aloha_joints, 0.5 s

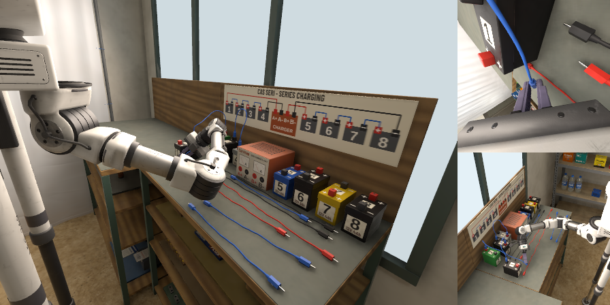R joints 40 67 -81 100 112 -85 22, 648 222 54, -43 59 -68, 41 -54 -74, 13. Torso joints 658. Base. Camera 236 -636 410, 59 74 -33, 79 -61 4
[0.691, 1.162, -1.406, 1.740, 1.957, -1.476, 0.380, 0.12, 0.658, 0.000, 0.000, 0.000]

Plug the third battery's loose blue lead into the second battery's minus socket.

[0.852, 1.312, -1.321, 1.927, 1.808, -1.422, 0.492, 0.00, 0.658, 0.000, 0.000, 0.000]
